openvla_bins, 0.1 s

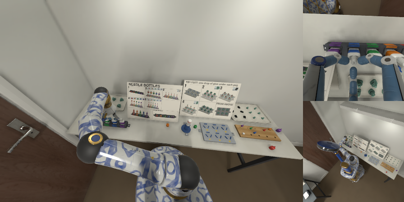R -286 130 759, 0 69 72, -83 -41 39, 22, tips 0 -19 132, 17 10 132, -16 9 132. Base. Camera 1508, 0 -69 -73

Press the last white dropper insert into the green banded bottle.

128 128 128 128 128 128 43 128 128 128 128 128 128 128 128 128 128 128 128
